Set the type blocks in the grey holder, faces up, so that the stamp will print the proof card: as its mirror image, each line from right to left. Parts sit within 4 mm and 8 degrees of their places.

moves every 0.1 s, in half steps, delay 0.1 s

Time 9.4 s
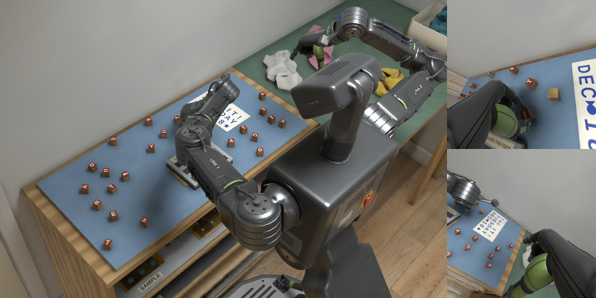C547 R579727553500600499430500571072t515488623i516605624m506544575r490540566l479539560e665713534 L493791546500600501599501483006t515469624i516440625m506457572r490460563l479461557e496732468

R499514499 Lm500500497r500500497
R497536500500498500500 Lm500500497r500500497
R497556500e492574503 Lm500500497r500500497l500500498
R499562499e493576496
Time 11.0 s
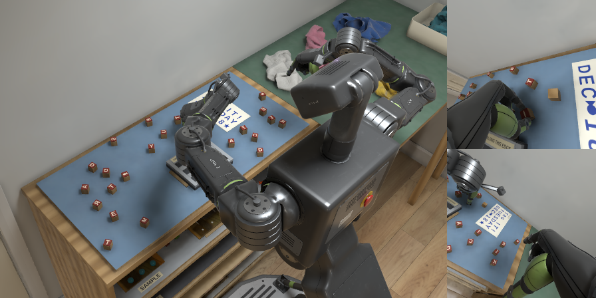C547 R579743553500600499430500571072t515488623i516605624m506544575r490540566l479539560e662733534 L493791546500600501599501483007t515469624i516440625m506455563r490457556l478458551e496731468

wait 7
Re496510501
hold
hold
hold
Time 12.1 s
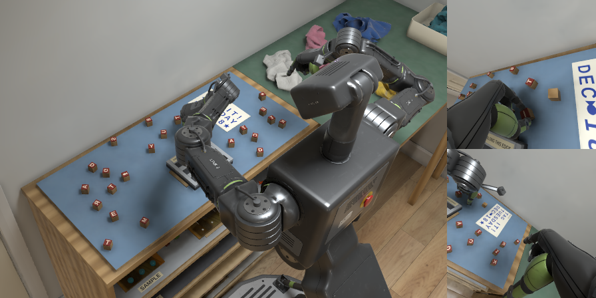C547 R579743553500600499430500571072t515488623i516605624m506544575r490540566l479539560e661734534 L493791546500600501599501483006t515469624i516440625m506455563r490457556l478458551e496732468

L500488497
L500476494
L498462482500508500500
L497456463500518500500
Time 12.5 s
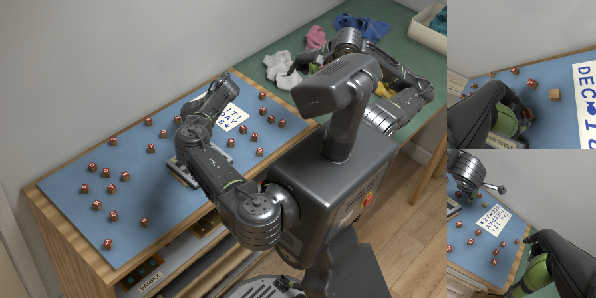C547 R579743553500600499430501571072t515488623i516605624m506544575r490540566l479539560e661734534 L493788545500600501598501482007t515469624i516440625m506455563r490457556l478458551e492730466

L494458441500530500500e420476447
L493462421500542500500e407472429
L493472407500550500500e408476416
L493486395500556500500
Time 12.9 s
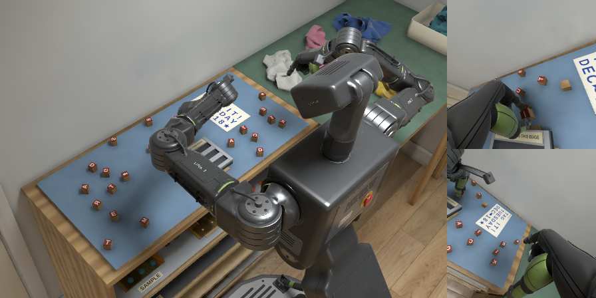C547 R579743553500600499430500571072t515488623i516605624m506544575r490540566l479539560e661734534 L492779531499600501590501457007t515469624i516440625m506455563r490457556l478458551e473724451

L496498401500552500500
L498506428500538500500
L500510460500522500500
L500506483t503484495i502513496m500500499
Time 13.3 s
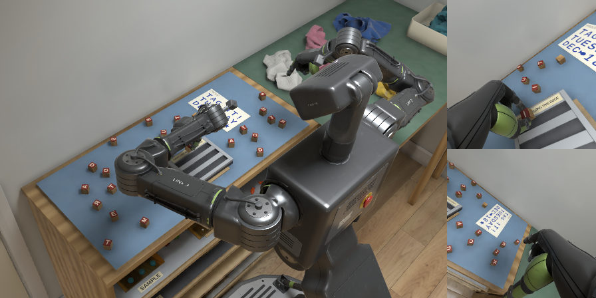C547 R579743552500600499430500571072t515488623i516605624m506544575r490540566l479539560e661734534 L491780513499600502571503429007t515469624i516440625m506455563r490457556l478458551e462724434

hold
hold
hold
hold
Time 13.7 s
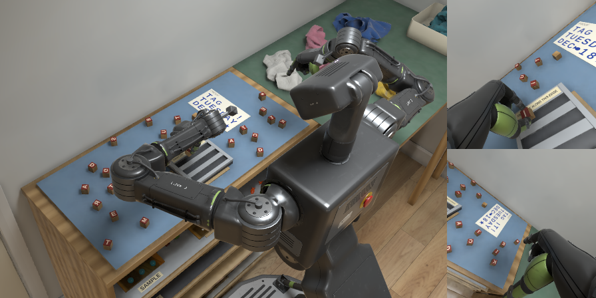C547 R579743553499600499430501571072t515488623i516605624m506544575r490540566l479539560e661734534 L491780513499600502570502429006t517468624i516439626m506455562r490457556l478458551e461724433

L499510499497506497500t501486496i502515495
L497524500494510494500
L496526499
L497520497
